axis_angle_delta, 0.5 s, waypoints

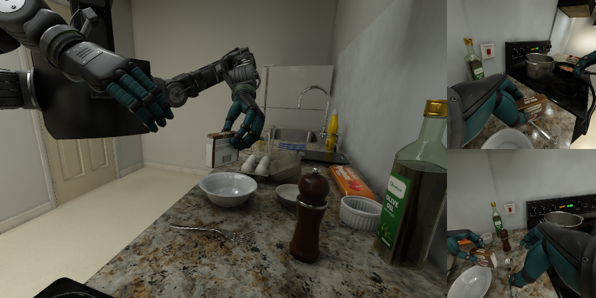R 515 60 256, -10 61 -79, 97 23 6, 70, tips 15 4 125, 21 89 126, 4 89 125, -13 90 122. L 496 235 191, 11 -62 -78, -99 -13 -3, 19, tips 16 -31 124, 20 -66 125, 4 -64 125, -12 -62 122. Base. Camera 890 -20 293, -83 50 -26, 51 86 2

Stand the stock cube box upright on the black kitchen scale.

right position: -0.6 -4.5 1.2; rotation: -0.35 0.49 -0.80 0.3; gripper: 7.0; thumb: 0.0 0.1 0.0; middle: 0.0 0.0 0.0; ring: 0.0 0.0 0.0
left position: -2.8 11.0 0.0; rotation: 0.04 0.02 1.00 11.9; gripper: 0.4; thumb: 0.1 -1.5 -0.5; index: 0.0 0.9 -0.2; middle: 0.0 0.6 -0.2; ring: 0.0 0.2 -0.1
base: 0.0 0.0 0.0
